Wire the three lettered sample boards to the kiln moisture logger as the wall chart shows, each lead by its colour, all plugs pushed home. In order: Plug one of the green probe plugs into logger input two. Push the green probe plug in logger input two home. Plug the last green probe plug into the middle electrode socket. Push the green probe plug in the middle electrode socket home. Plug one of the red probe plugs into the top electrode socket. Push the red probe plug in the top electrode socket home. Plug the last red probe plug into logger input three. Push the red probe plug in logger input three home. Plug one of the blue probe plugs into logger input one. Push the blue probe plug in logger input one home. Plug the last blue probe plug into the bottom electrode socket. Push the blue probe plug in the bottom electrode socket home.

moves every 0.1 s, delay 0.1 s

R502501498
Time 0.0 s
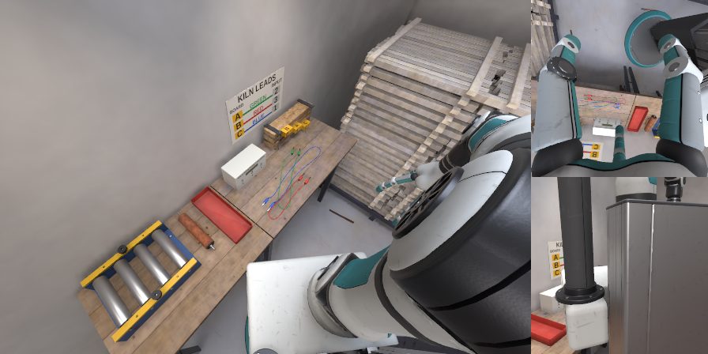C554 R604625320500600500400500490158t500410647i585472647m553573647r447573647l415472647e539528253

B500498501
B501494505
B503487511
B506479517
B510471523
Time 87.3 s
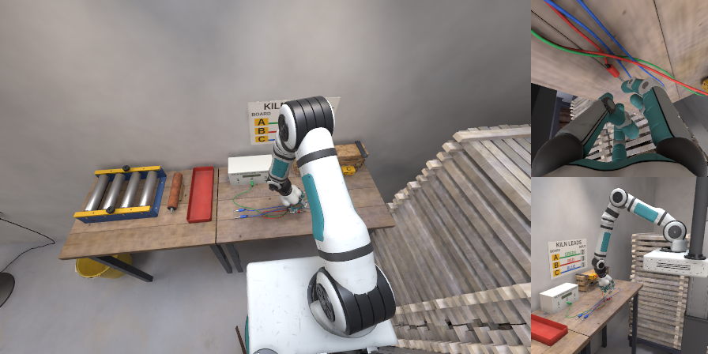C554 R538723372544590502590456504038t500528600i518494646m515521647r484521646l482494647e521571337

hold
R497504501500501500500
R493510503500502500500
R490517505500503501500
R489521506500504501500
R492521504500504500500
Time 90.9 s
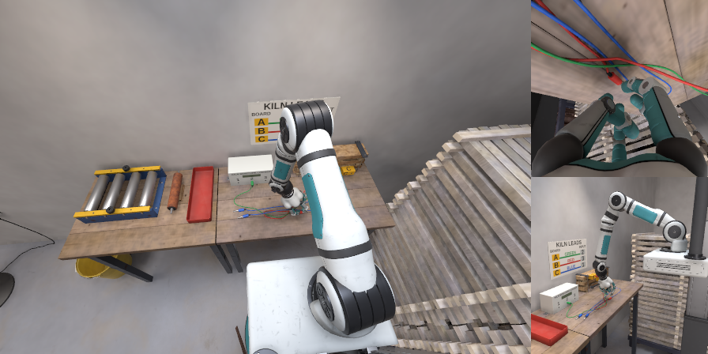C554 R540728371544590500590456500038t500528600i518494646m515521647r484521646l482494647e522575340

hold
R497505501
R493511503
R494517502
R497519501
R499516499
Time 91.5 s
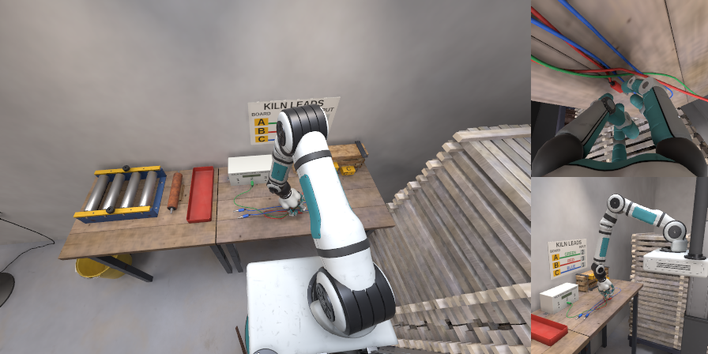C554 R538732372544590500590456500038t500528600i518494646m515521647r484521646l482494647e520579342

R501510499
R503505497
R506502494
R509502493500501500500
R510502495
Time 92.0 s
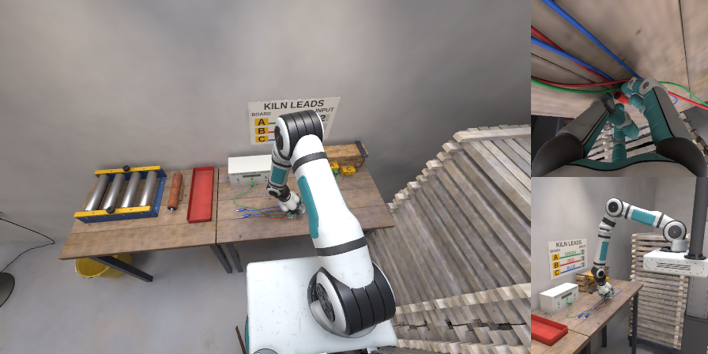C554 R538737372544590500590456500038t500528600i517496646m515521647r484521646l482494646e520583343

hold
R505502497
hold
Rl500499501
hold
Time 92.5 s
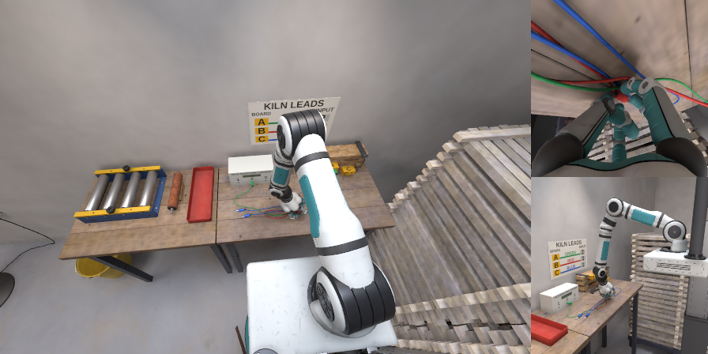C554 R540737371544590500590456499038t500528600i516495645m515521647r484521646l483495646e521583344

hold
R503502498i490503496
Ri487504492l499500500
Ri487504491l503501500
Ri487504491l513504493
Ri488504490l513504492
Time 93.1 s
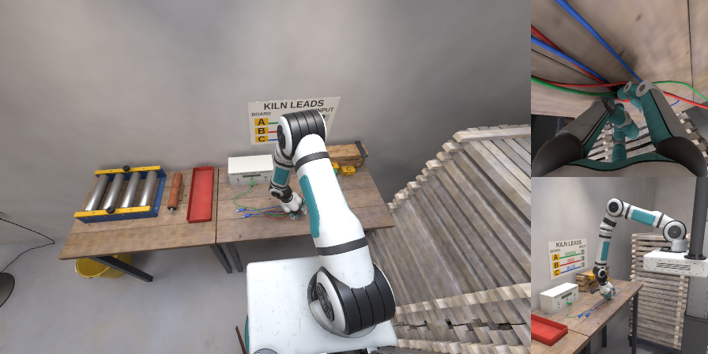C554 R540738371544590500590456499038t500528600i506498640m515521647r484521646l485496646e521583344

Ri488503490l512503492
hold
Rl510502494
hold
Rl511502493
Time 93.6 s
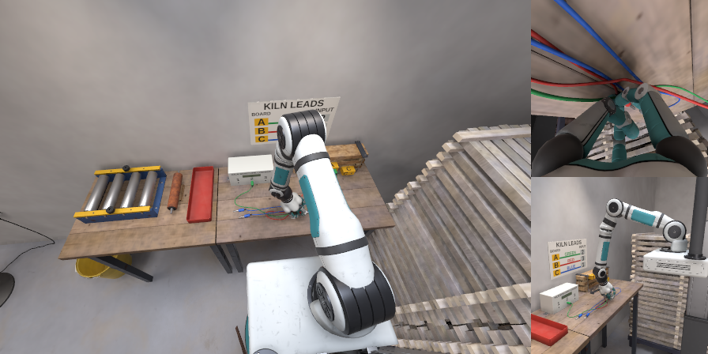C554 R541738371544590500590456499038t500528600i501502635m515521647r484521646l490499642e521583344

Ri491500493
hold
Rl511503492
R501499499l512503492
R501495499
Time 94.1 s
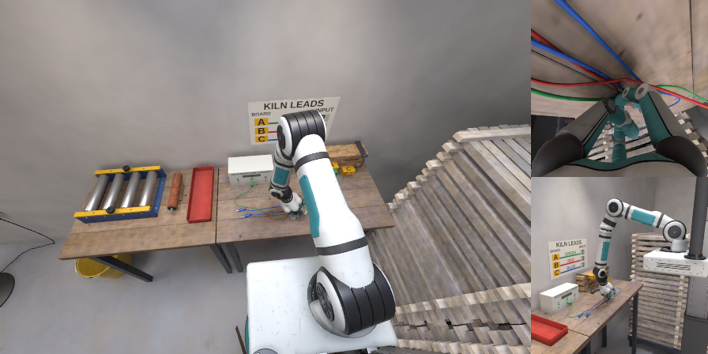C554 R541738371544590500590456499038t500528600i501502635m515521647r484521646l490499642e521583344

R501491499
R500485500
R498481501
R497481501
R497484502
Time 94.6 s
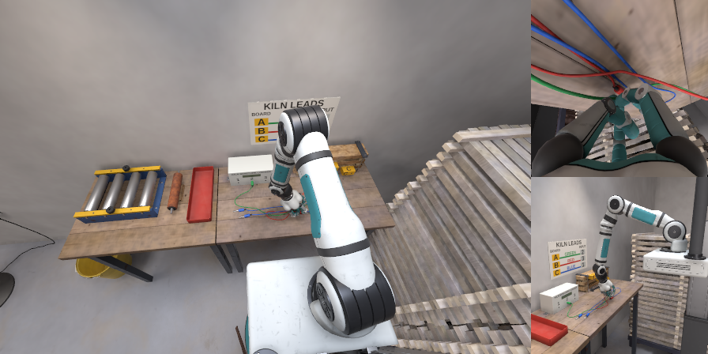C554 R540732371544590500590456499038t500528600i501503635m515521647r484521646l490500642e521578341

R498490501
hold
hold
Rl512503492
Rm503504499r498504500l509500497
Rl513502491
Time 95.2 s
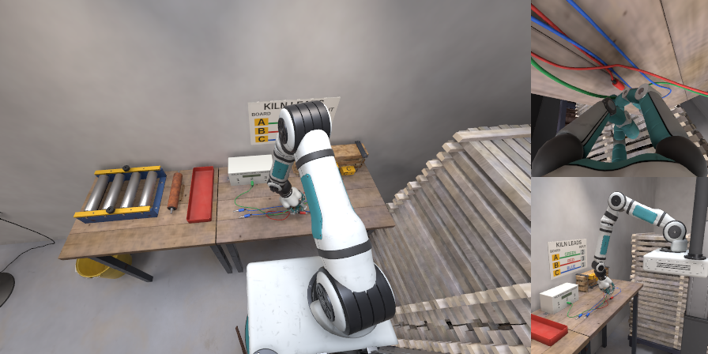C554 R539728372544590500590456499038t500528600i501503635m515521647r484521646l490500642e521575340

Rm502503500
Rl513502491
Rl513502491
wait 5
Ri510494508m498497500r502497500l492495505
Ri512493509
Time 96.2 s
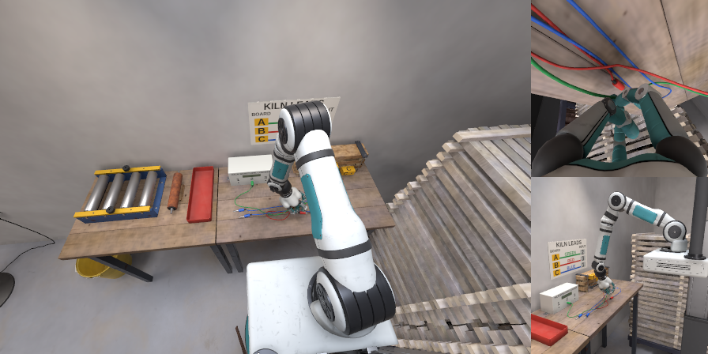C554 R539728372544590500590456499044t500528600i501503635m518525647r482525646l491499642e521575340

Ri512494508m498497500
Ri510496506
hold
hold
hold
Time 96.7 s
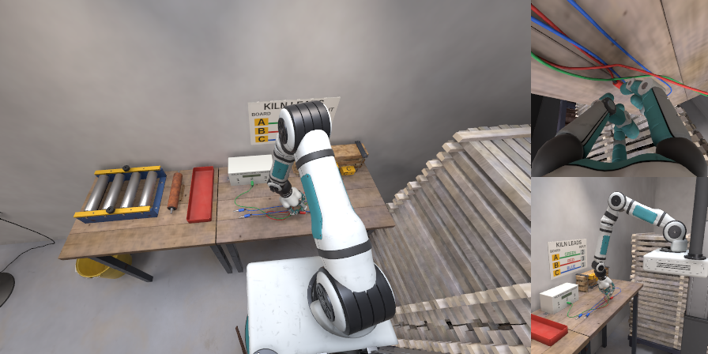C554 R539728372544590500590456499039t500528600i516495645m516522647r484522646l483495647e521575340

Ri501500501
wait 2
R507494497500501500500
R513489495500502500500
R514488495500502500500
R512489496500502500500
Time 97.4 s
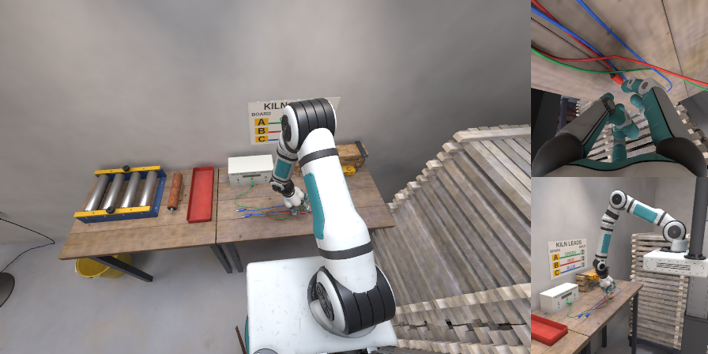C554 R542725371544590499590456498039t500528600i518494647m516521647r484522646l483495647e523573339

R508493497
R503497499500501500500
hold
hold
hold
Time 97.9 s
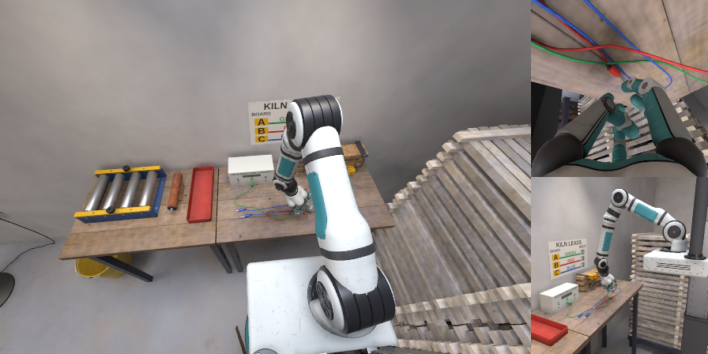C554 R544723370544590498590456496039t500528600i518494647m516521647r484522646l483495647e525570338

hold
R500509500
R499519500500499500500
R499525500
R500527500
R500523499501499501500
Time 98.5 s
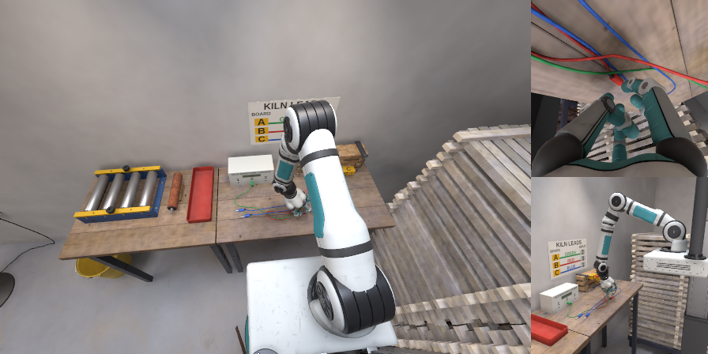C554 R544730370544590498590456497039t500528600i518494647m516521647r484522646l483495647e524577341

R501516499
R502508498
R504503497
hold
Rl499499500
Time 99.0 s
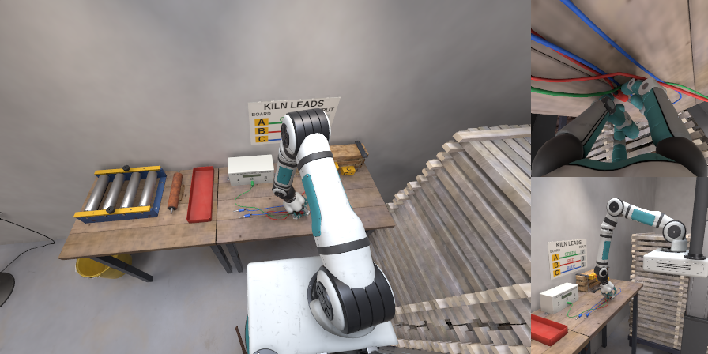C554 R544737371543590500590457497039t500528600i516496645m516521647r484522646l483495647e524583344

Rl498499500
hold
Rl498499500
hold
Rl499499501
Rl500500501
Rl501500501
R504502497499498500500l502500501
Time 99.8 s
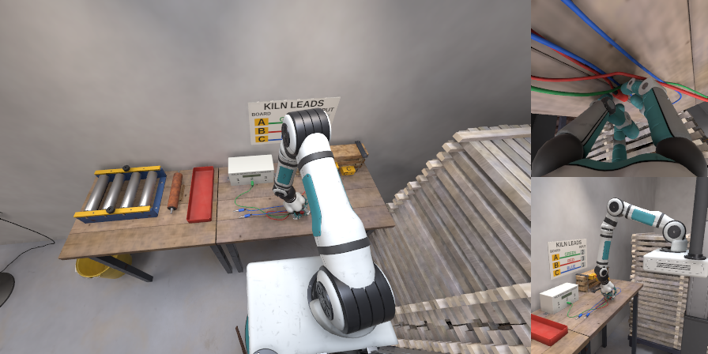C554 R544737371543590500590457497039t500528600i516496645m516521647r484522646l482494646e524582344

R504502497499496500500
hold
hold
R503502497l499499499
Rl497499499
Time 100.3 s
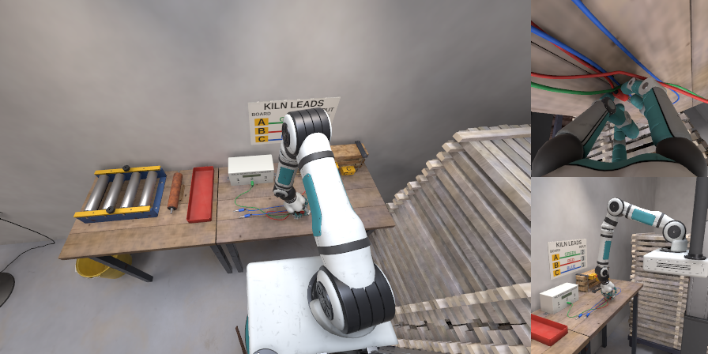C554 R544737371543590501590457501038t500528600i516496646m516521647r484522646l484495647e524582344

Ri493501499l499500499
Ri486503492l512504494
Ri486503492l513505492
Ri487503491l513504492
Ri486501491l514503492
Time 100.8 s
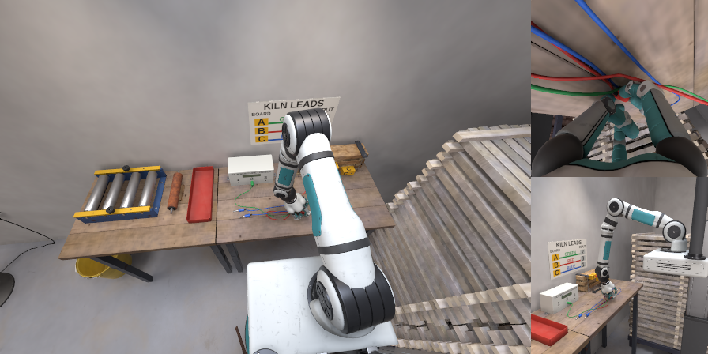C554 R544738370543590501590457501038t500528600i510499643m516521647r484522646l486496645e524583344

Ri486499491
hold
Ri487499492
Ri488499493l514503491
hold
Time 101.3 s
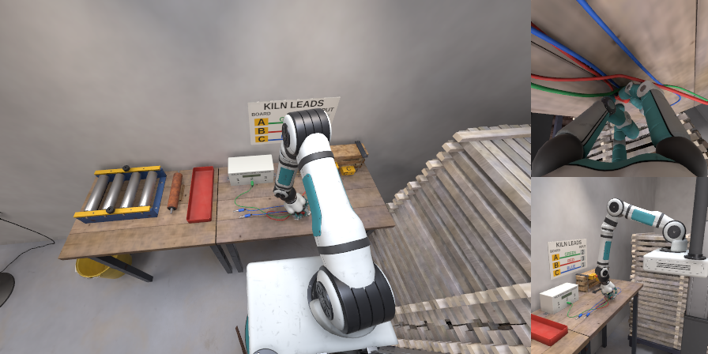C554 R544738370543590500590457501039t500528600i509499642m516521647r484522646l486497645e524583344

hold
hold
R501495499
R501490499
R500485500
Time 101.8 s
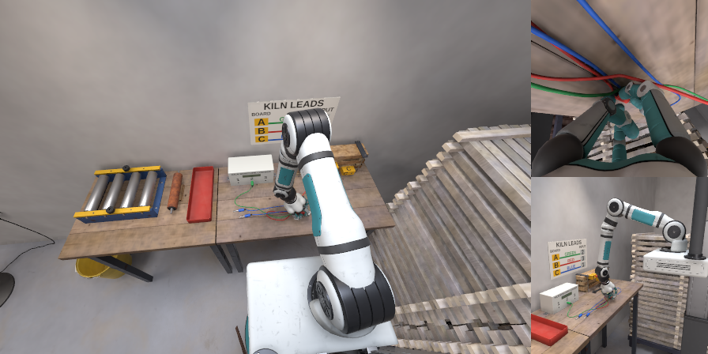C554 R544737370543590500590457501039t500528600i509499642m516521647r484522646l486497644e524582344

R498481501
R497481501
R497484501
R498490501
hold
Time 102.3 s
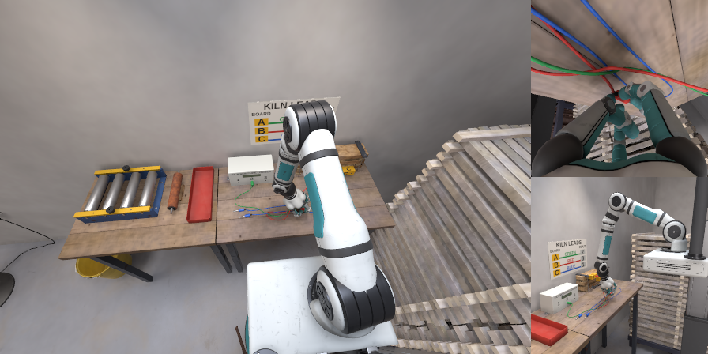C554 R543728371543590501590457501039t500528600i509499642m516521647r484522646l486497644e524575340

hold
hold
Rm502503500r498503500l512502494
Rl514503492
hold
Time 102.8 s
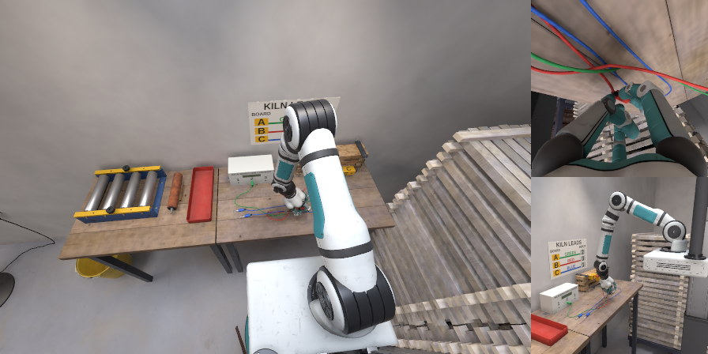C554 R543728371543590500590457501040t500528600i509499642m516523647r484523646l485497645e524574340

hold
hold
hold
Rl514502491
hold
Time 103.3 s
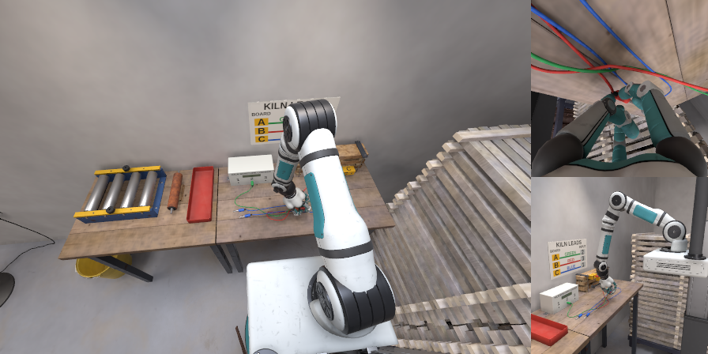C554 R543728371543590500590457501043t500528600i509499642m518524647r482525646l485497645e524574340

hold
Rl512502494
Rl513502493
hold
hold
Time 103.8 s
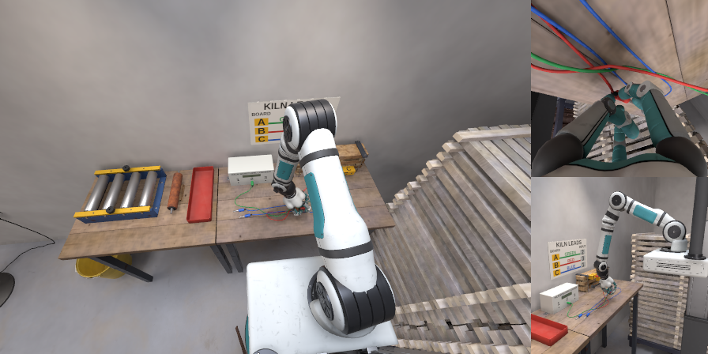C554 R543728371543590500590457501043t500528600i509499642m518524647r482525646l485497645e524574340

hold
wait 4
R493499503500493500500
R485499507499487501500
R481499509499484501500
R482499509499482501500
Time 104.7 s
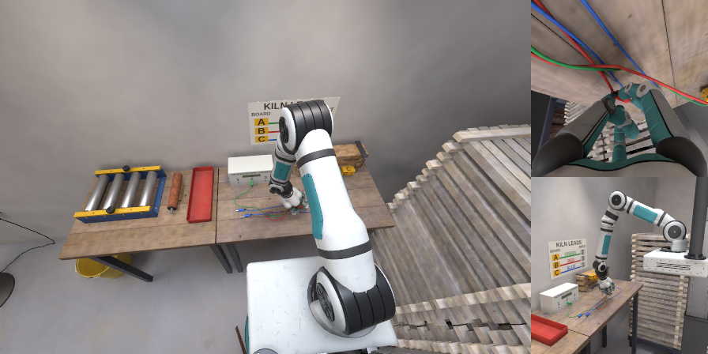C554 R538728373542590505590457513043t500528600i509499642m518524647r482525646l485497645e522574339

R483499508499481501500
R483499508498482501500
R484499508498482501500
R484499508498482501500
R484499508499482501500
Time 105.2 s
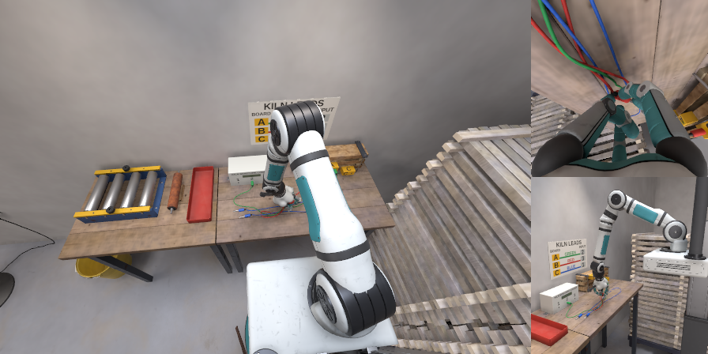C554 R528728379537591516580459544043t500528600i509499642m518524647r482525646l485497645e517574338

R485499508499481501500
R485499507498481501500
R485499507498482501500
R485499507499482500500
R485499507499482500500
